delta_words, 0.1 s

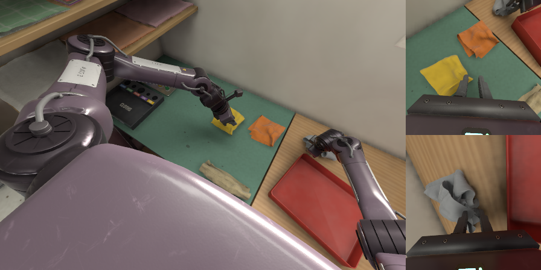R 538 710 343, 36 89 28, -70 46 -55, 26. L 136 607 432, 52 85 10, 18 0 -98, 22. Base. Head 35 59. Camera 747, 0 86 51, 100 0 0

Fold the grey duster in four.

R right 2 down 4 away 1 tipaway 0 L right 0 B500500500
